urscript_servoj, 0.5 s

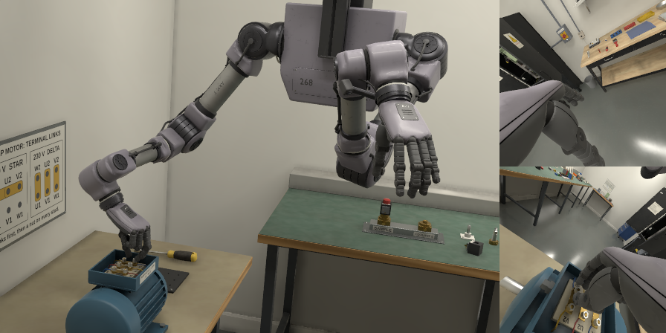R joints 1 35 84 71 -93 -101, 351 -403 225, 1 0 -100, -13 99 0, 14, tips 15 32 124, 22 61 125, 5 61 125, -11 40 66, -27 37 60. L joints 42 -13 102 -36 -110 20, 564 263 599, 0 0 -100, -80 -61 0, 96, tips 15 12 123, 26 -105 124, 5 -106 125, -16 -106 122, -40 -102 103. Torso joints 719. Base. Camera 1638 436 883, -89 -37 -26, -40 91 7
servoj([0.0246, 0.6075, 1.4708, 1.2430, -1.6266, -1.7579]) # right
rq_move(219) # right
set_thumb([0.015, 0.032, 0.124]) # right
set_index([0.022, 0.061, 0.125]) # right
set_middle([0.005, 0.061, 0.125]) # right
set_ring([-0.011, 0.040, 0.066]) # right
set_little([-0.027, 0.037, 0.060]) # right
servoj([0.7275, -0.2241, 1.7795, -0.6357, -1.9132, 0.3519]) # left
rq_move(0) # left
set_thumb([0.015, 0.012, 0.123]) # left
set_index([0.026, -0.105, 0.124]) # left
set_middle([0.005, -0.106, 0.125]) # left
set_ring([-0.016, -0.106, 0.122]) # left
set_little([-0.040, -0.102, 0.103]) # left
set_torso([0.719])
set_base([0.000, 0.000, 0.0000])

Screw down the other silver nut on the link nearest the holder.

servoj([0.1116, 0.5353, 1.3770, 1.1213, -1.7831, -1.9593]) # right
rq_move(241) # right
set_thumb([0.015, 0.036, 0.124]) # right
set_index([0.022, 0.056, 0.125]) # right
set_middle([0.005, 0.056, 0.125]) # right
set_ring([-0.012, 0.040, 0.065]) # right
set_little([-0.027, 0.038, 0.059]) # right
servoj([0.7279, -0.2236, 1.7795, -0.6341, -1.9146, 0.3524]) # left
set_base([0.000, 0.000, -0.0001])
